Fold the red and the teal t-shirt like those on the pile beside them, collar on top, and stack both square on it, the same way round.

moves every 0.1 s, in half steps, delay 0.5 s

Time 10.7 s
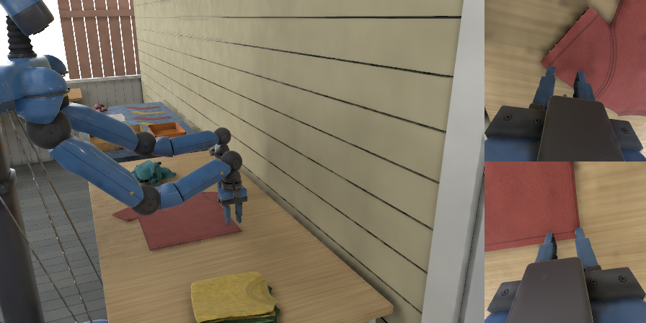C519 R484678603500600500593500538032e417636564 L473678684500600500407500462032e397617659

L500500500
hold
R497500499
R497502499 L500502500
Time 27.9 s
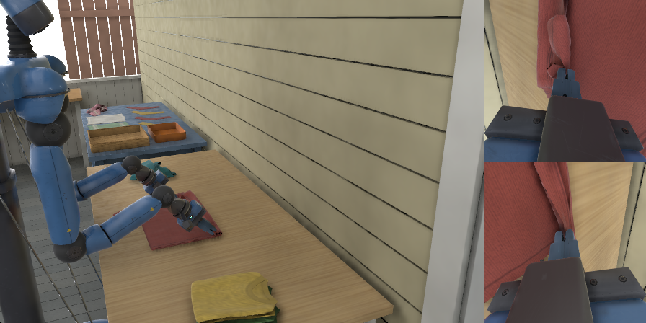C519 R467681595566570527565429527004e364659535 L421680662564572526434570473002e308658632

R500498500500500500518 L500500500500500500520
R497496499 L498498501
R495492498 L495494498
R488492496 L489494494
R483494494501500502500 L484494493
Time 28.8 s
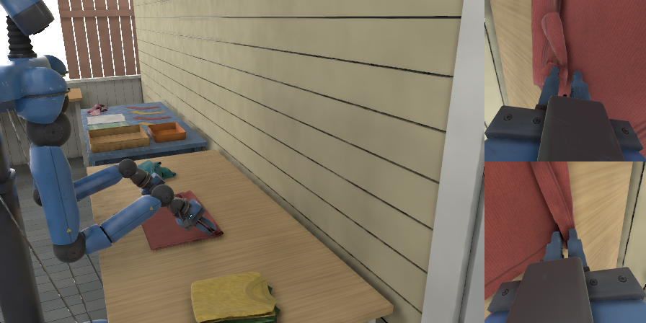C519 R465680594566571527565429527022e363659534 L419680661565571527434570473022e304657631

R482490492497500508500 L483490494498500507500
R483490494498500507500 L483490494496500506500
R484488493498500505500 L484488491498500505500
R484488493497500503500 L484488493498500505500
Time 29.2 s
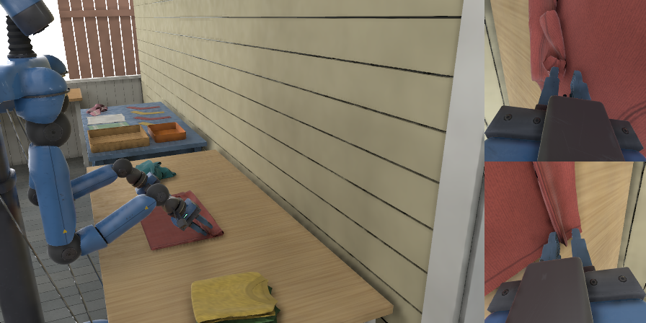C519 R461678593564572527566430527022e361659532 L415678660565571527434570472022e300656631

R487490494499500503500 L487490494
R490494497499500503500 L492494497499500503500
L497496499
L500498500
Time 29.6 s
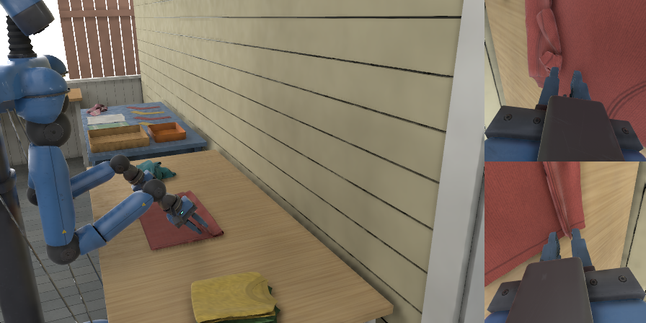C519 R457676591561575525570434528022e361659532 L411676658561575525431566471022e299656631

hold
hold
R500496500 L498498501
R500488500e501490502 L500488500e500490500
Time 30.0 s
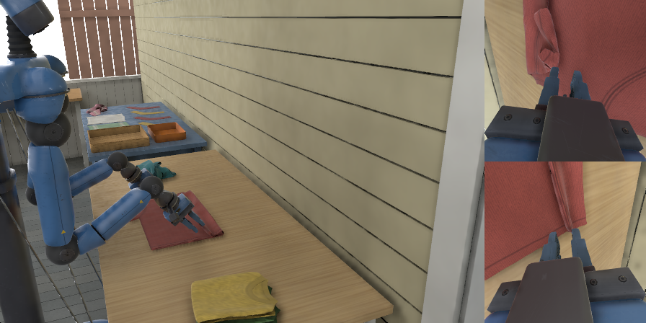C519 R455675590560576524571435529022e360659532 L409674657560576525429565471022e299656631

R500476500e500476500 L500476500e500478500
R500466500e500466500 L500466500e500466500
R500458500e503462501 L500458500e502462499
R500450500e503460503 L500450500e504462500
R500454500e503460501 L500454500e503462501
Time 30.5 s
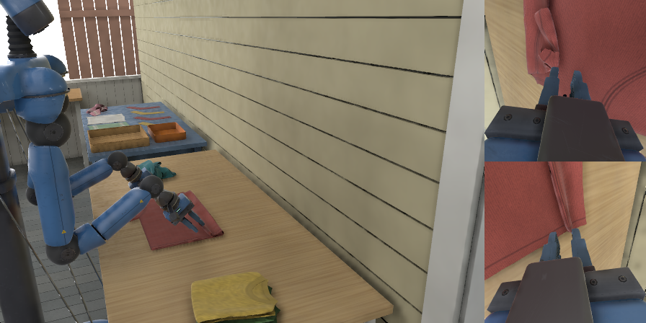C519 R455674590560577524571436529022e360659532 L409674657560576525429564471022e299656631

R500460500e501460502 L500460500e500460500
R500460500e500460500 L500462500e500460500
R499460498e500460500 L500460500e500460500
R499460498e500460500 L500460500e500460500
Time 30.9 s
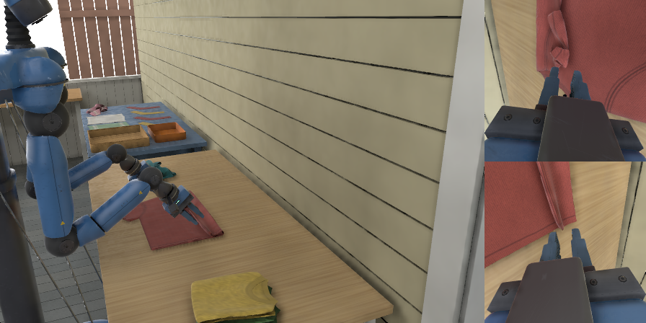C519 R455664590560576524571436529022e361650532 L409664657560576525429564471022e300647631

R500458500e501460502 L500458500e500460500
R500460500e500460500 L499462498e498460501
R500462500e500460500 L500462500e498460501
R498462501e500460500 L498462501e500460500
